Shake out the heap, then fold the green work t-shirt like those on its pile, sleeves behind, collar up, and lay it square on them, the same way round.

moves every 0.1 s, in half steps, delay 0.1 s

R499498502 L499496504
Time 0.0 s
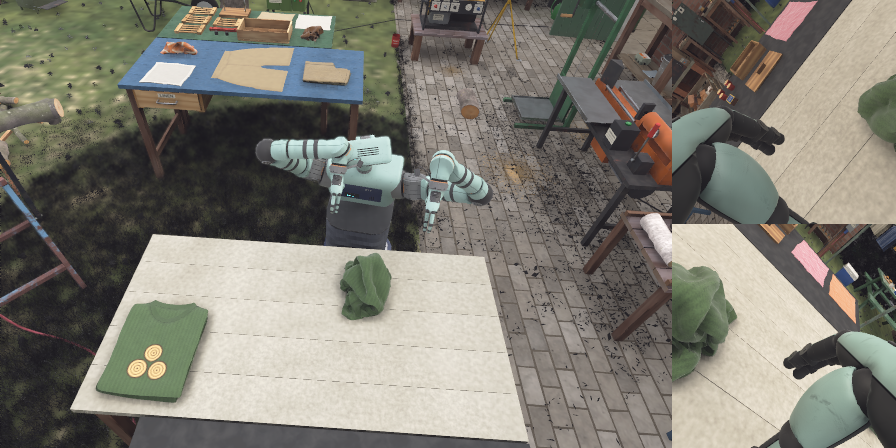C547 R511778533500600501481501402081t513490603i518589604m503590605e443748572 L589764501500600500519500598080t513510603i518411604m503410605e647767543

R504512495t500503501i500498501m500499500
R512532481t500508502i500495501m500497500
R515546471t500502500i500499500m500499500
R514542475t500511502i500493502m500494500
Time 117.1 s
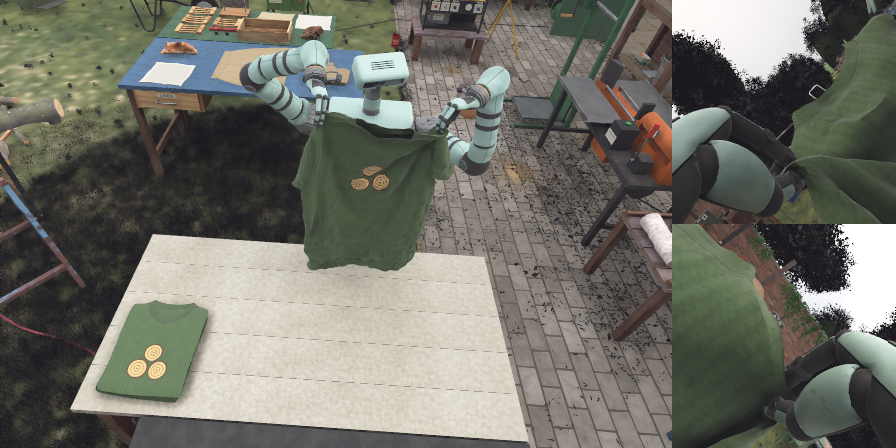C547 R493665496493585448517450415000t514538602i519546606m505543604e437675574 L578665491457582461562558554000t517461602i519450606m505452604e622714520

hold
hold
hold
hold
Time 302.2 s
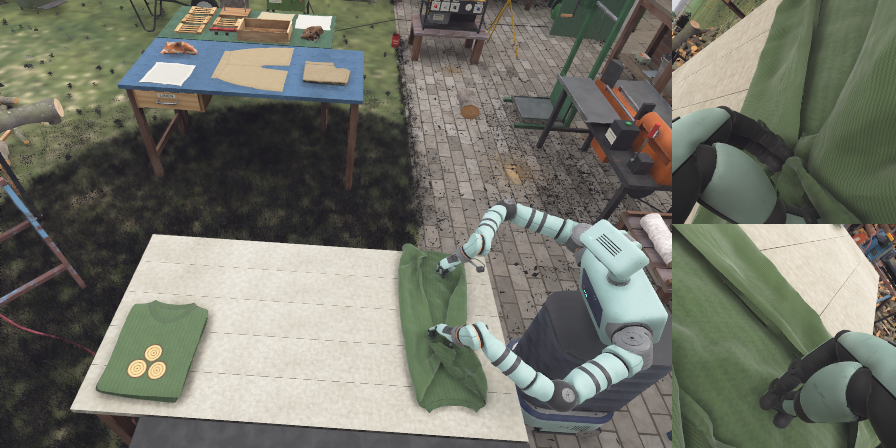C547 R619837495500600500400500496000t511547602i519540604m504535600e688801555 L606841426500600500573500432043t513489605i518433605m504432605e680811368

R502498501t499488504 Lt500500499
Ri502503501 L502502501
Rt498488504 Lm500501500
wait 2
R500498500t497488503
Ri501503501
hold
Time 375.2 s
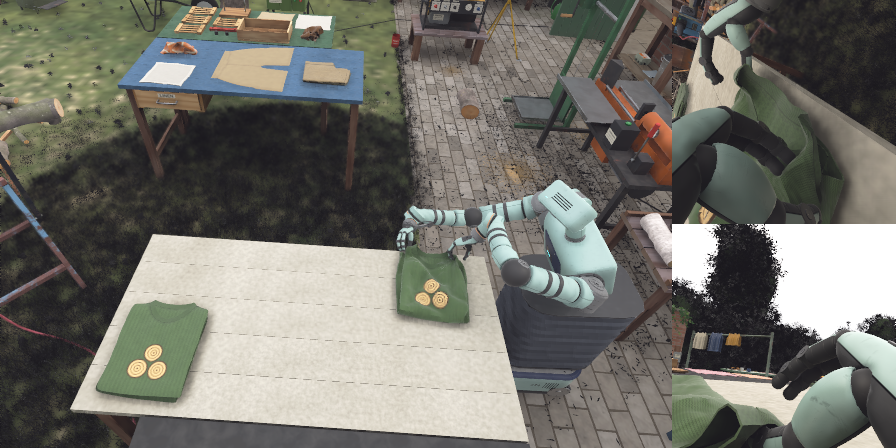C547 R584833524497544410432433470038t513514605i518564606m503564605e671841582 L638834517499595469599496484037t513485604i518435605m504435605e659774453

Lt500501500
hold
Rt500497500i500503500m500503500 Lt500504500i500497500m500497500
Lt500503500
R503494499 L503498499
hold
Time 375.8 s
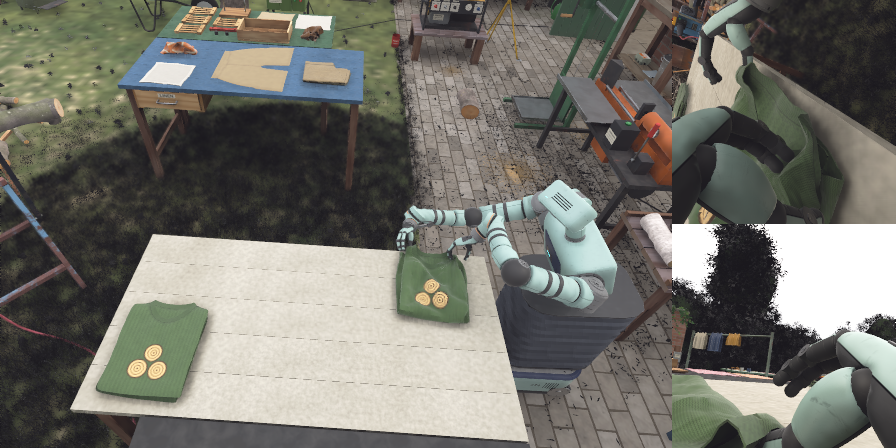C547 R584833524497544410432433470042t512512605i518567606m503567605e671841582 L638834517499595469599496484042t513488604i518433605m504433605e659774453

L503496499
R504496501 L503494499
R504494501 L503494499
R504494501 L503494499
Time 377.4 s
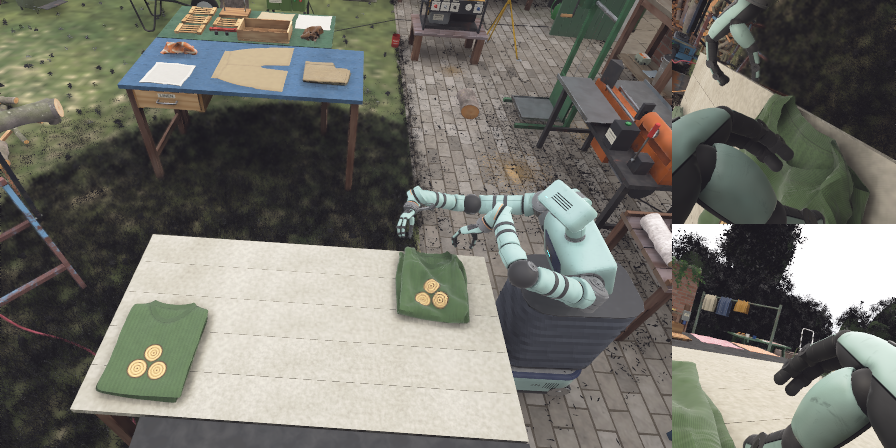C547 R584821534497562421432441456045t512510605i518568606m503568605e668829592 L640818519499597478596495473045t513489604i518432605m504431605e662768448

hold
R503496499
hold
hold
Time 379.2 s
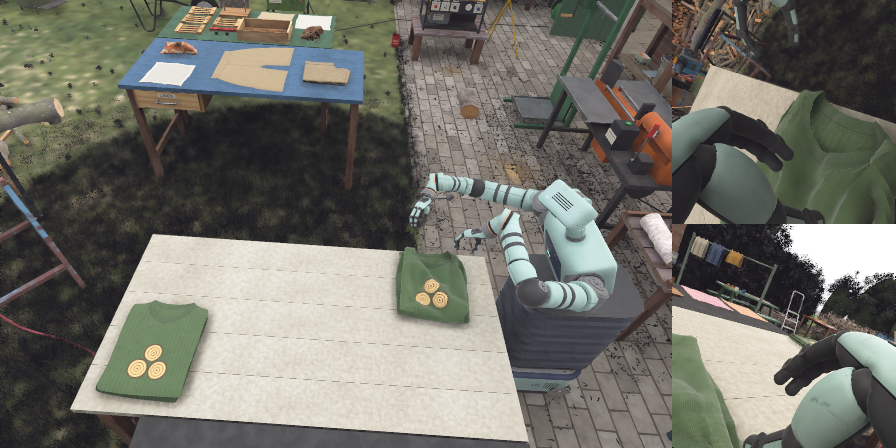C547 R596811541489579439426453452045t512510605i518568606m503569605e675818611 L637808507495599484594500466045t513489604i518432605m504431605e665769429

R559454520529516498500 L488460436507506505500
R559452520529514498500 L488460436506506507500
R559454520529514498500 L488460436506506507500
R559456520529516498500 L487460437507506505500
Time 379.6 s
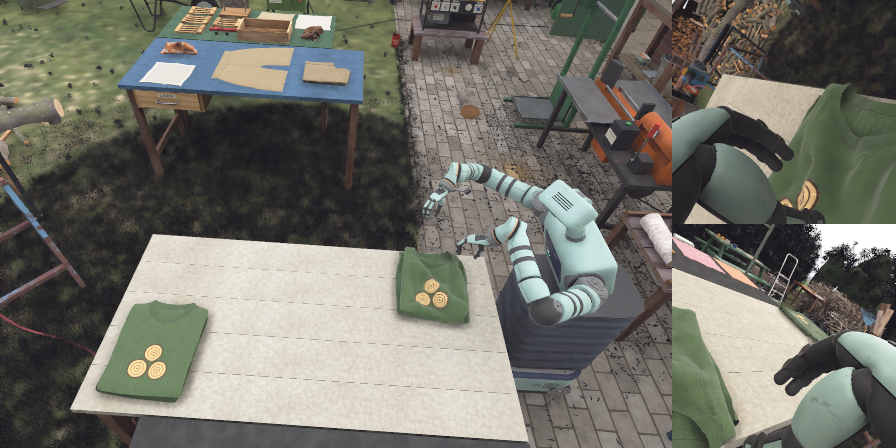C547 R610801546483591461419465453045t512510605i518568606m503569605e681804620 L633799491490599491592506461045t513489604i518432605m504431605e671772414

R555456519527514497500 L488462440507506505500
R551458517525514497500 L489464444505506504500
R549462517524512498500 L489468449505504504500
R543466516522510498500 L492470454505504504500
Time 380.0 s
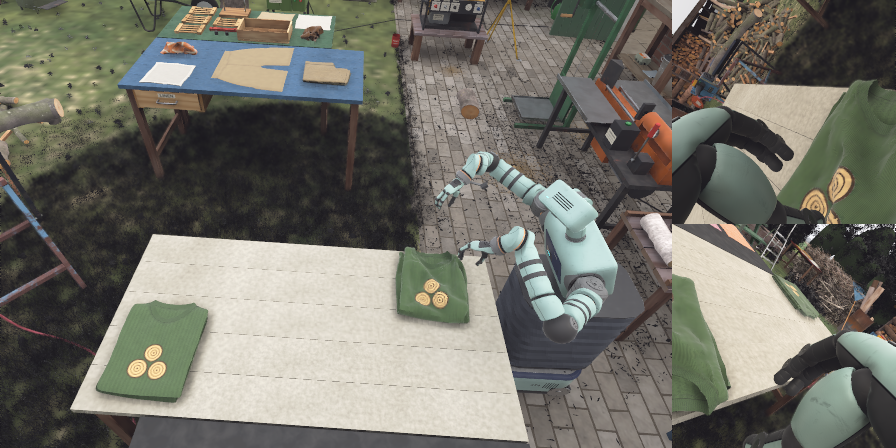C547 R621792551482597483413476457045t512510605i518568606m503569605e685791623 L630791478486599496590511457045t513489604i518432605m504431605e678774402

R537470514518510498500 L494472459503504503500
R531474509515508499500 L493478467503504503500
R523480507511506498500 L494484476
R514488503507504498500 L499490487
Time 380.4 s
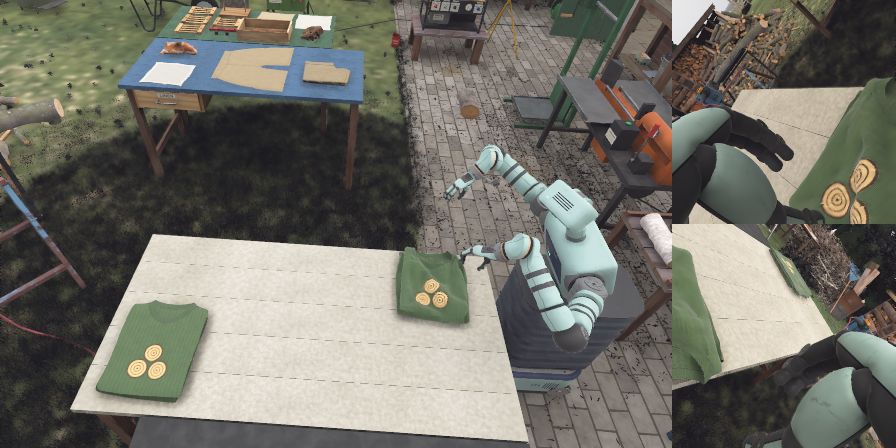C547 R630786555481598498410482461045t512510605i518568606m503569605e688782623 L628786470483599500588515455045t513489604i518432605m504431605e684776397

R506494502 L501494496
hold
hold
hold
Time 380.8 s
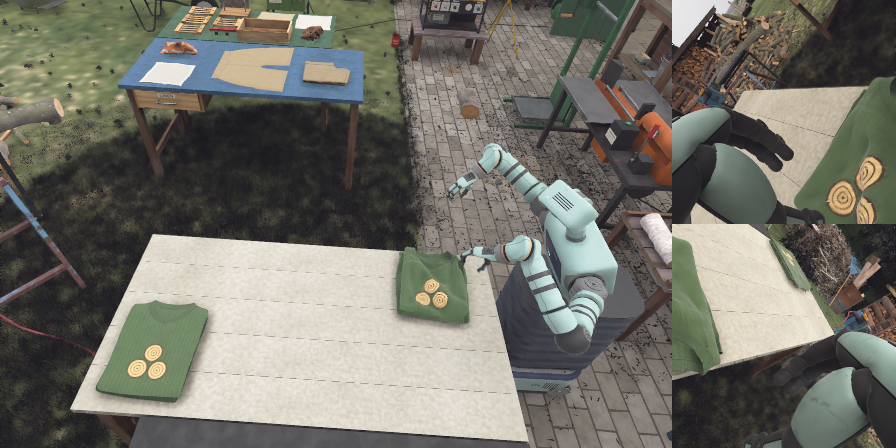C547 R631785555482598502409484462045t512510605i518568606m503569605e688780623 L627785468483599500588515454045t513489604i518432605m504431605e684776396

hold
R503498499
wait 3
B500499501
B500495505
L503496503 B501490510
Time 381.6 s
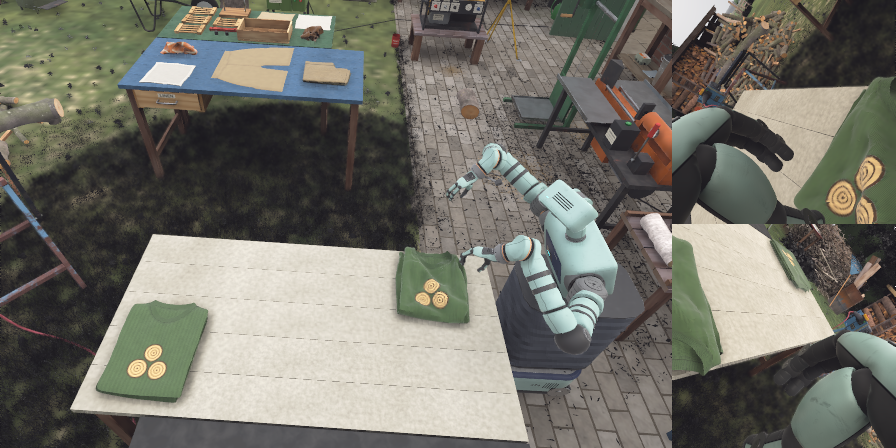C547 R631785555482598502409484462045t512510605i518568606m503569605e688780623 L627785468483599500588515455045t513489604i518432605m504431605e685776396

B502485514
B502480519
B502475524
B503470529
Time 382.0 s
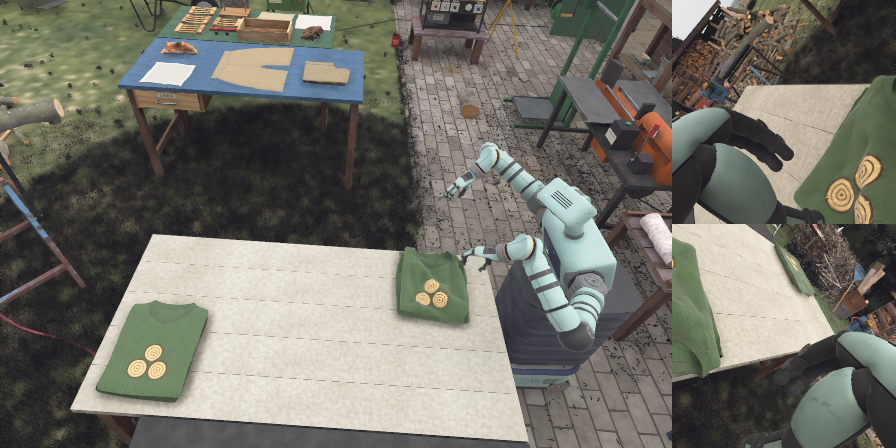C547 R629785555482598501411484458045t512510605i518568606m503569605e683780626 L629785468483599500590515458045t513489604i518432605m504431605e689775399

B504465534
R501498503 B505461539
B505457542
B506453546
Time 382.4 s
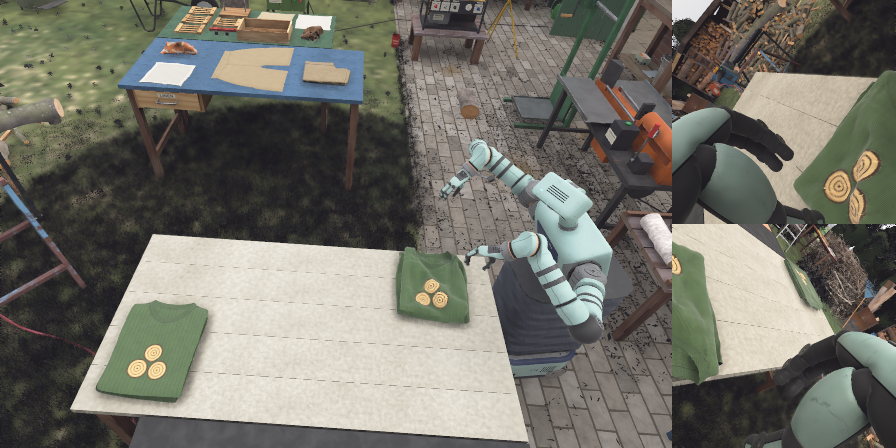C547 R623785556482598499416484449045t512510605i518568606m503569605e670780631 L632785469483598498593516468045t513489604i518432605m504431605e699775406

B507449550
B507445554
B507442557
B508439559
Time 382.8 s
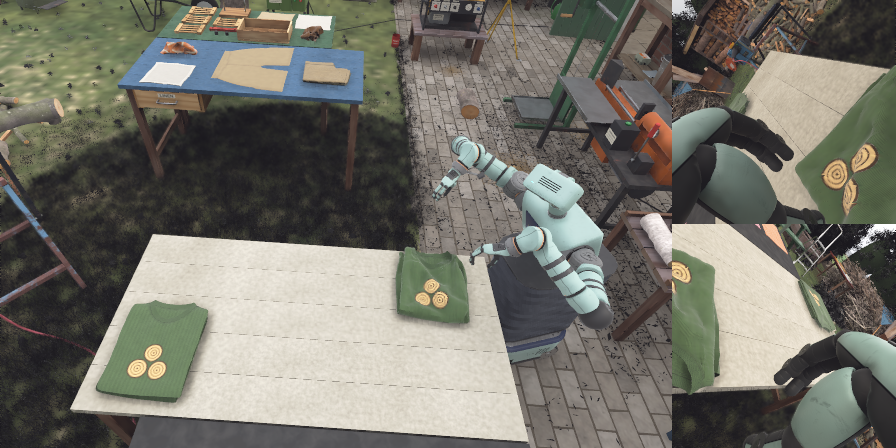C547 R615785555482598496424484436045t512510605i518568606m503569605e649780637 L637785471483599495597516482045t513489604i518432605m504431605e712775419

B509437562
B510434565
B510432567
B510431568
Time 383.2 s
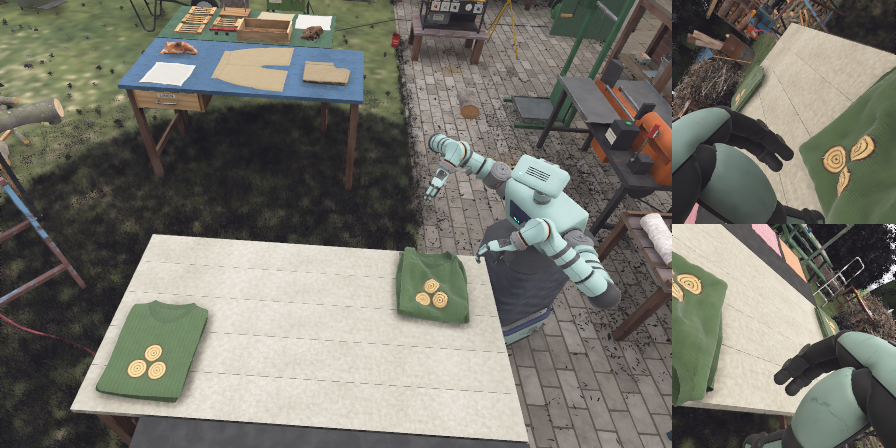C547 R606785553483598493436484425045t512510605i518568606m503569605e623780640 L642785474484598492599516499045t513489604i518432605m504431605e726776438

B510430569
B510428570
B510428571
B511428571
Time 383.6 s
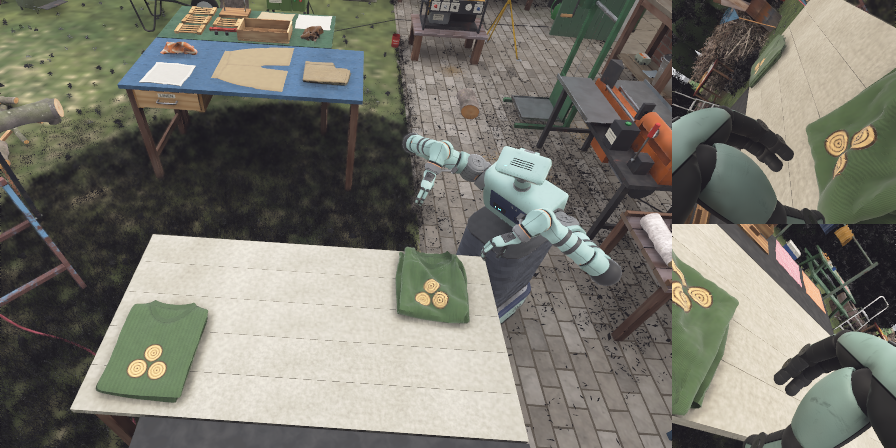C547 R594785548485598490456484412045t512510605i518568606m503569605e593780637 L648785480487598489596516522045t513489604i518432605m504431605e737775462

B511427571
B511428571
B510429570
B510430568
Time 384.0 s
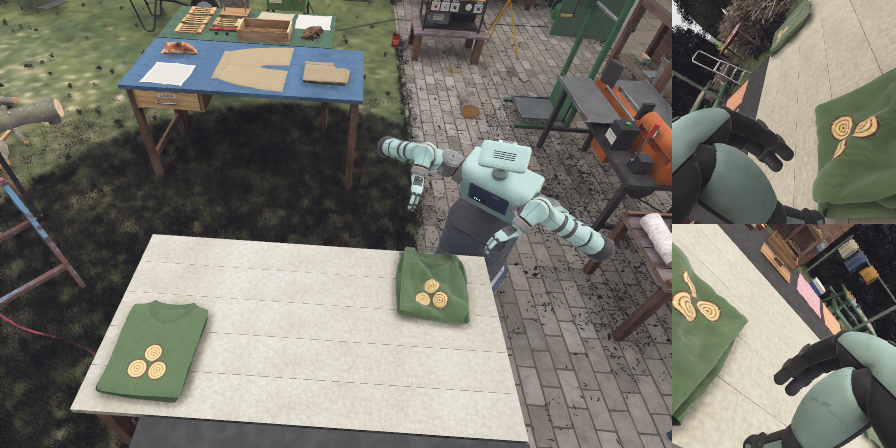C547 R585785542488598487473484405045t512510605i518568606m503569605e564780627 L651785485489599487590515540045t513489604i518432605m504431605e743776488

B510432567
B510434565
B509436563
B508438561
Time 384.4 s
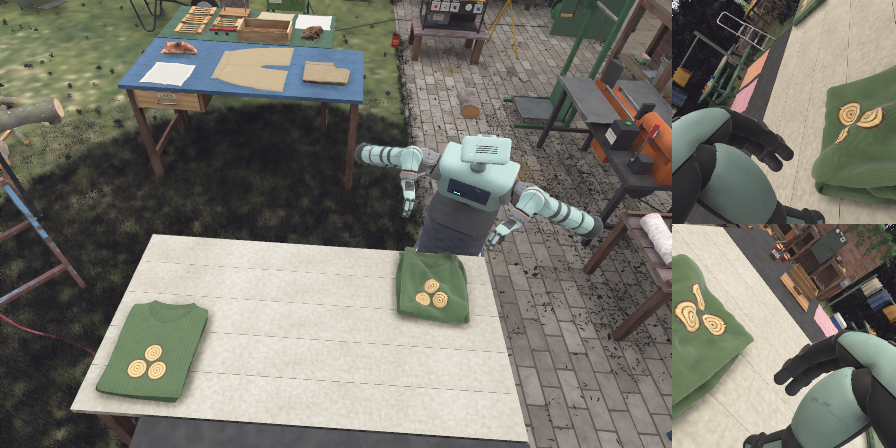C547 R576785532491598484496484401045t512510605i518568606m503569605e540780612 L654785492493598484578515560045t513489604i518432605m504431605e743776513

B508442557
B507445554
B507448551
B506452547
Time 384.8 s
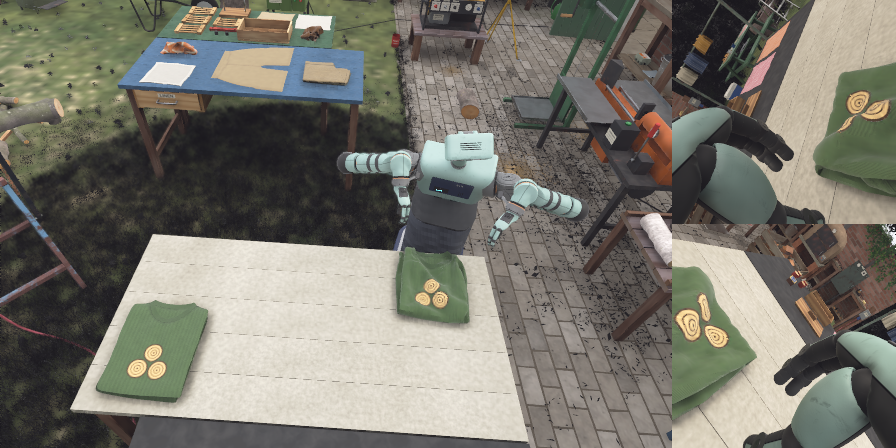C547 R572785525494598483512484402045t512510605i518568606m503569605e521780596 L655785498495598483568515572045t513489604i518432605m504431605e739775535

B505456543
L504498501 B505460540
L504496501499500502500 B504464535
L504498501 B503469530
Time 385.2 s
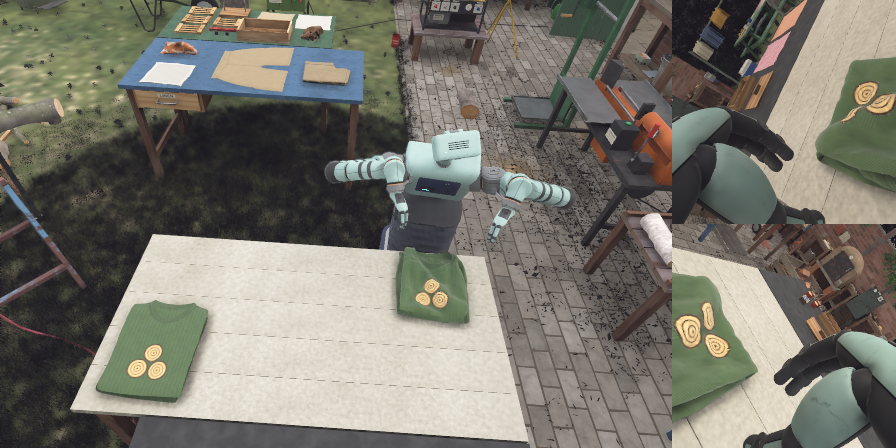C547 R569785517497598482527484405045t512510605i518568606m503569605e509780581 L655785503498598483556515582045t513489604i518432605m504431605e734775551

B503474526
B503479521
B502483516
B501489511
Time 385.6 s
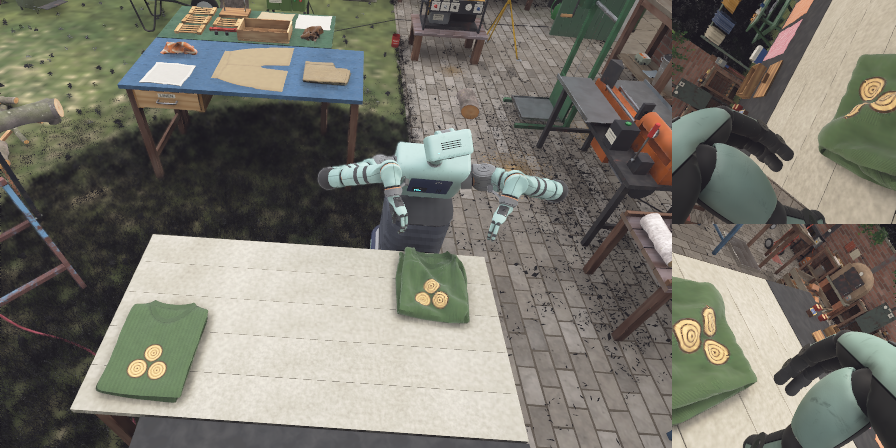C547 R568785512498598482535484408045t512510605i518568606m503569605e503780572 L655785505499598482549516586045t513489604i518432605m504431605e729776560

B500494506
hold
hold
hold
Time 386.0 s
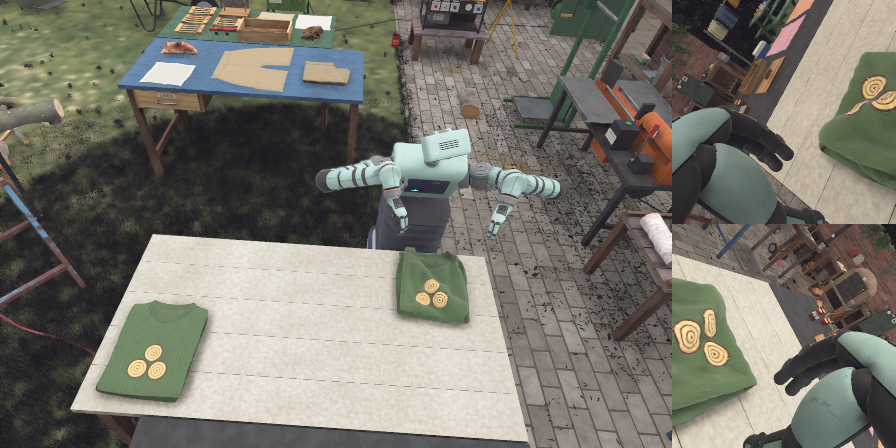C547 R568785511498598482537484409045t512510605i518568606m503569605e501780569 L655785506499598482547516587045t513489604i518432605m504431605e728776562

hold
hold
hold
hold
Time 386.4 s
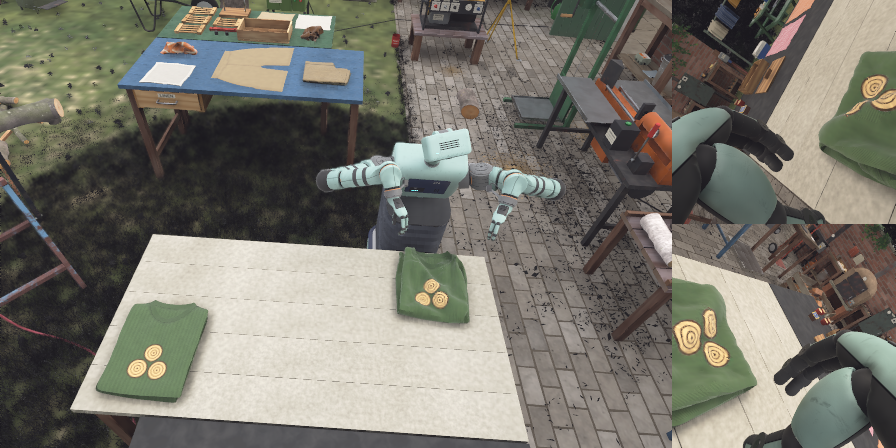C547 R568785511498598482537484408045t512510605i518568606m503569605e501780569 L655785506499598483547516587045t513489604i518432605m504431605e728776562

R508508501502500501500 L493508502502500501500
R518520498504498500500t500501500i500499500m500499500 L482520502503502499500t500499500i500501500m500501500
R525530497504496500500 L475530499504504500500
R529536496504496500500i500500499 L470538499506504500500i500502500m500502500
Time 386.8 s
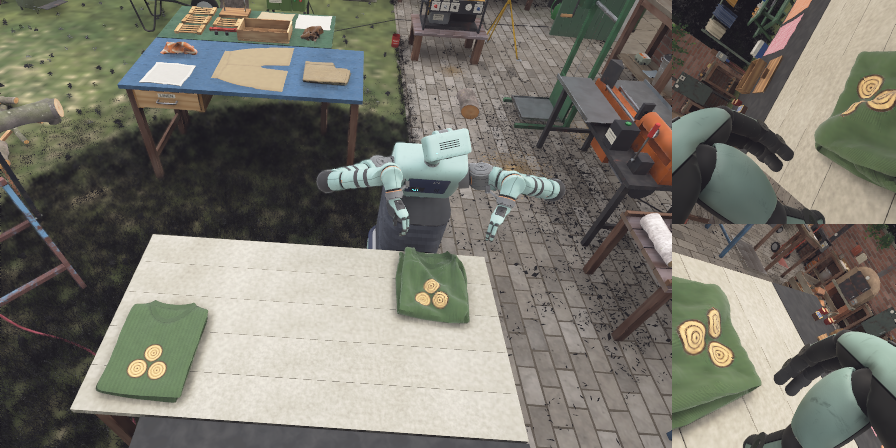C547 R570788511498599484538486408045t512511605i518568606m503568605e502781568 L653787506499599484547515587045t513489604i518432605m504431605e727776561

R533546498507496498500t500505500i500497500m500498500 L468546501507504498500t500495500i500503500
R533552498509496499500t500502500i500498500m500498500 L466554500509504499500t500498500i500502500m500502500
R534558496509496499500t500505500i500496500 L464558499509504499500t500494500i500503500m500502500
R536562496509496499500t500501500i500498500m500498500 L464562499509506499500t500499500i500501500m500502500
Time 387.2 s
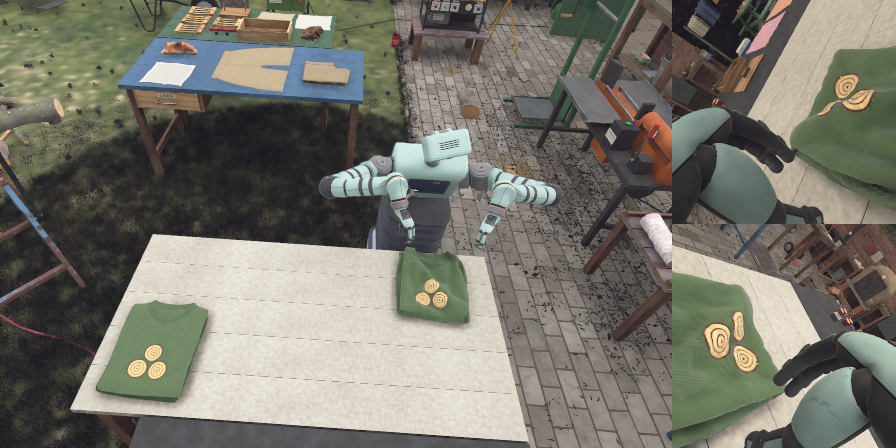C547 R577798510499599489540490409040t513514605i518566605m503567605e505785563 L646798506499599489550509586040t513486604i518434605m504433605e724780556

R532566495511494500500t500504500i500497500 L467566498509506499500t500496500i500503500
R529568496511494500500t500500499i500499500m500498500 L471568498509504499500t500501500i500501500m500502500
R524568498509496499500t500500499 L477568498508504501500
R520566499505496498500t500499500 L479566499506504500500
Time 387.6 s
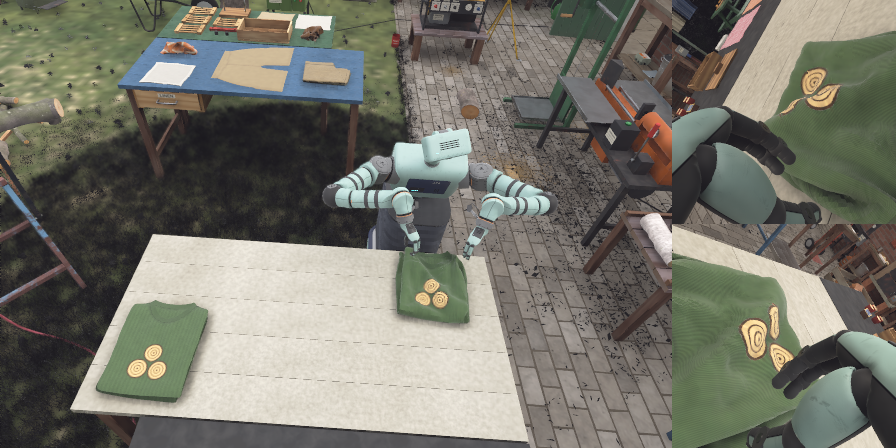C547 R584814508499600497544498410035t513516605i518563605m503565605e508792558 L639813505500600497553503585035t513484605i518437605m504435605e720786550

R517564500503498499500 L483566500
R515560501 L485562499
R510554502 L488556498
R508550501 L492548499
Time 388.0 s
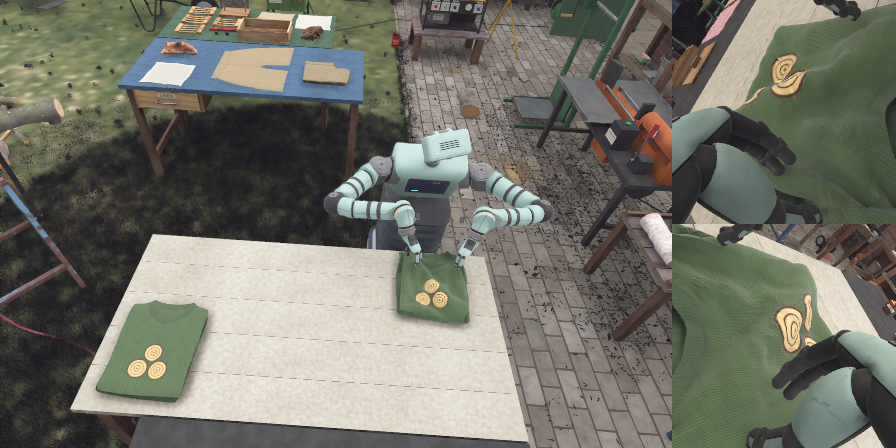C547 R588827508500600500545500411036t513515604i518563605m504564605e510800556 L635827504500600500555500584036t513485604i518437605m504436605e718794547

R506540502 L496538500
R504528501 L498528499
R501514503 L497514501
L499504502
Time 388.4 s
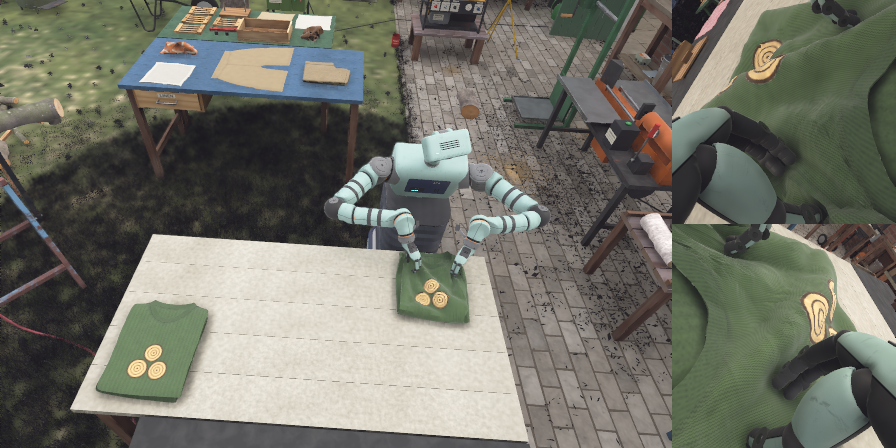C547 R589837508500600500545500411036t513515605i518563605m504564605e510806556 L634837504500600500555500584036t513485604i518437605m504436605e717799546

R499498502i500501500
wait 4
Rt500499500
hold
hold
Lm500499500
hold
hold
hold
Rm500499500
Rt501500500
hold
hold
Lm499500500
Ri500501501
hold
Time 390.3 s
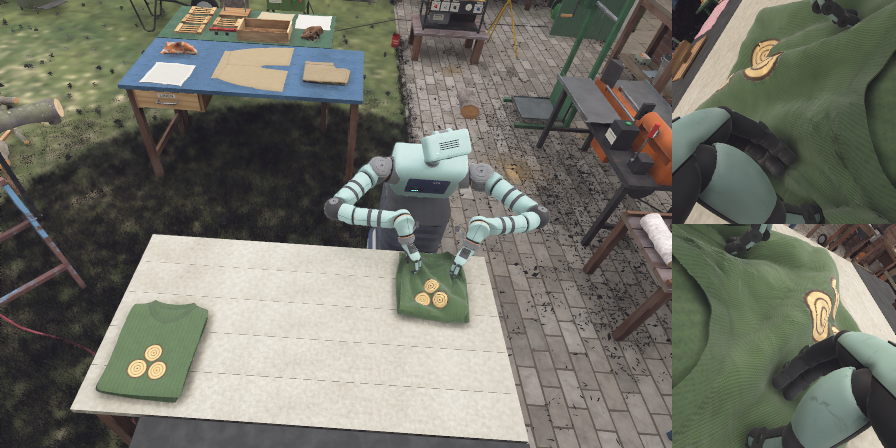C547 R589839508500600500545500411036t513515604i518564605m504563605e510807556 L633839503500600500555500584036t513485604i518437605m503436605e717800546

Rm500500499
Rt500499500
Lm501500500
Ri499501499
hold
Rm499500501
Ri500501500
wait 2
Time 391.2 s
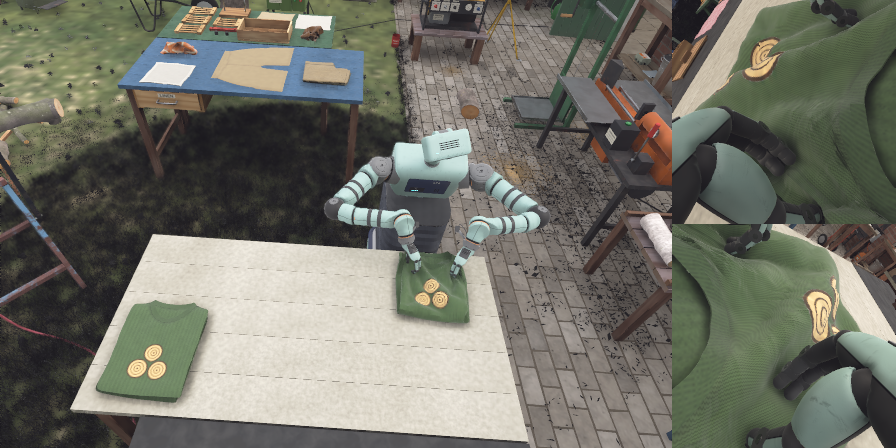C547 R589839508500600500545500411036t513515604i518564605m503564605e510807556 L633839503500600500555500584036t513485604i518437605m504436605e717800546

Ri501500500
Rm501500500
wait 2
Rm500501500
Rt499500500
hold
R501500503 L499498502
L499500502
hold
Rt501500500
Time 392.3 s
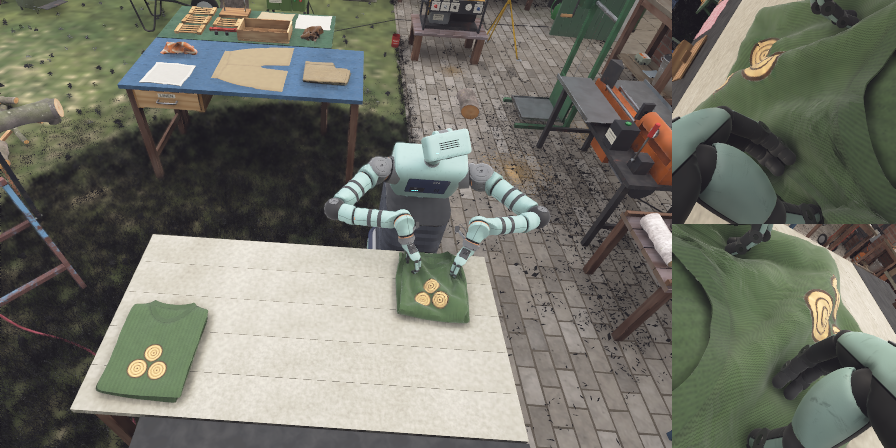C547 R589839508500600500545500411036t512515604i518564605m504564605e510807556 L633839503500600500555500584036t513485604i518437605m504436605e717800546

R499500502
L499500502
Ri500499500
Rm500500501 L500498504
R500500504 L502498507
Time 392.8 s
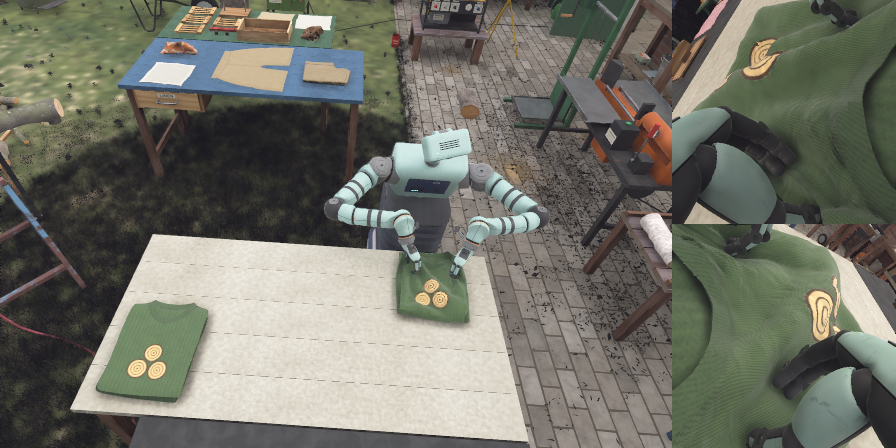C547 R589839508500600500545500411036t513515604i518564605m504564605e510807556 L633840503500600500555500584036t513485604i518437605m504436605e717800546

R501500509 L501500509
R500500511i500500501 L500500513
R501500513 L501498515
R501500515m500499500 L500498517
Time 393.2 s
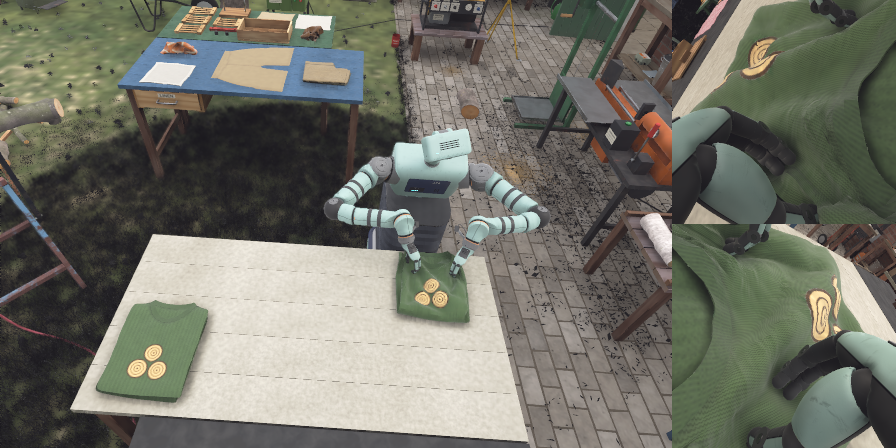C547 R589839509500600500545500411036t513516604i518564605m504564606e510807556 L633840505500600499555500584036t513485604i518436605m504436605e718800547

R500500517t500498501i500499500m500499499 L501500520
R501500520 L501500520
R501500520 L501502520
R502500518t501498500i500499499 L501502520
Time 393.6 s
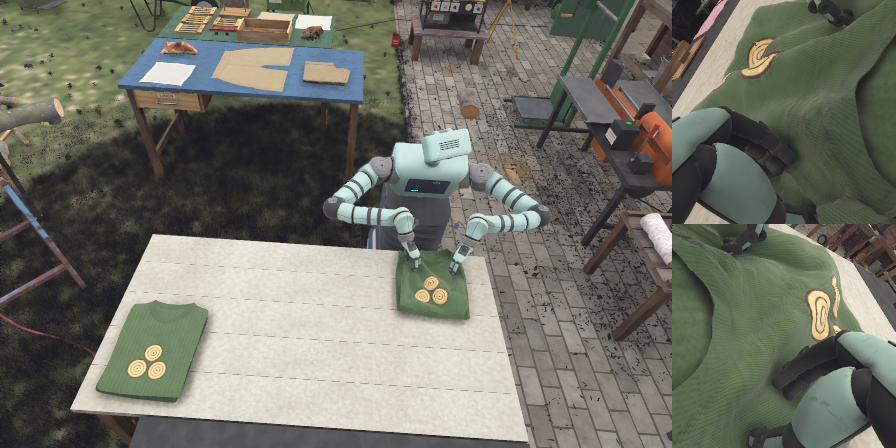C547 R589840512500600500545500411035t512516605i518564606m504563605e509807557 L634840509500600499555500584036t513485604i518436605m504436605e719800547

R501500520 L500500522
R501498520 L500500522
R501500520 L500500522m499501500
R501500520 L502500522
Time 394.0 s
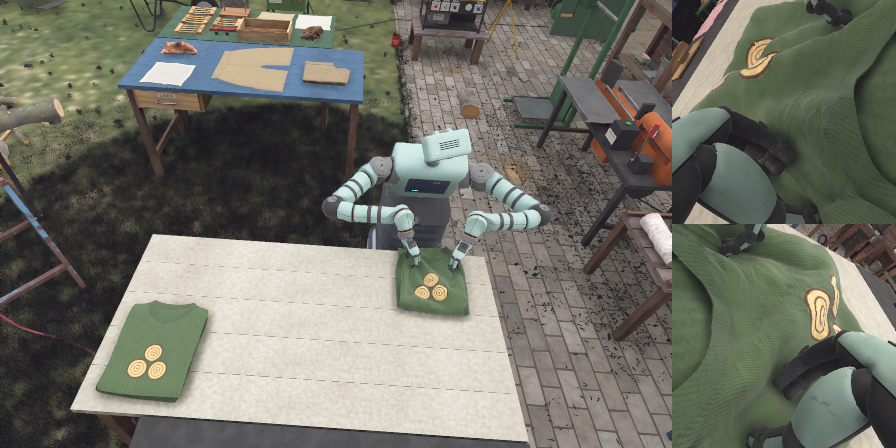C547 R590840515500600500545500411035t513515605i518563605m504563605e508806558 L634840512500600499555501584036t513485604i518436605m504436605e720799548

R502500518 L502500522i500500501
R502500518m499501500 L501500520
R501500515 L500500517t499500500
R501500515t501498500 L500500517m501501500
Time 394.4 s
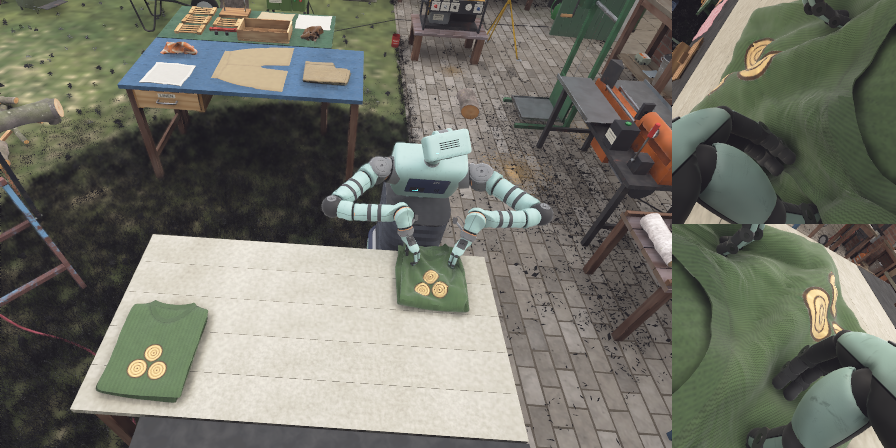C547 R590840519500600500545500411035t513515605i518563605m503563605e508806558 L634840517500600499555501584036t513485604i517436606m503436605e721799549

R501500513 L501502515
R502498511 L501500513i501501499
R500500511 L500500511t500501500m500502500
Rm501501500 Li501502499
